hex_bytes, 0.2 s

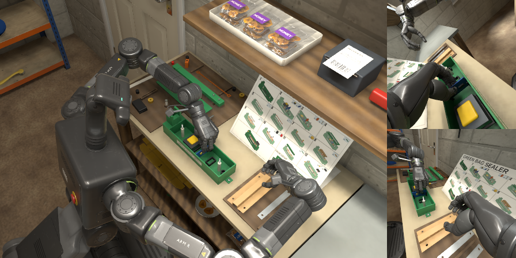R 237 1049 654, -46 86 23, 17 -17 97, 35, tips 15 22 124, 21 72 125, 4 72 125, -12 73 122, -28 74 109. L 39 1146 844, 7 99 -14, -52 15 84, 0, tips 16 -38 124, 24 -52 125, 6 -50 124, -10 -43 56, -22 -42 51. Base. Camera 2000, 0 77 63, 100 0 0

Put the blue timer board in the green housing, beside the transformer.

800800800800800800A2A8008008008008008008008008008008008008008008007FE809837800800800FFF800800800800800800800800800800800800800800800800800800
